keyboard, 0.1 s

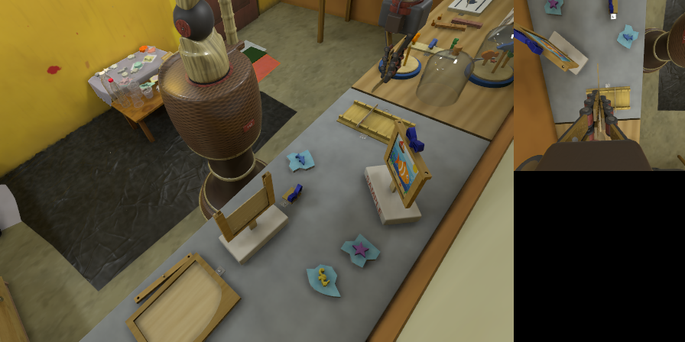R 288 473 656, 0 100 0, -71 0 71, 1. Base. Camera 1577, -11 79 61, 99 13 0

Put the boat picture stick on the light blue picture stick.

> a20 r2 s13 x1
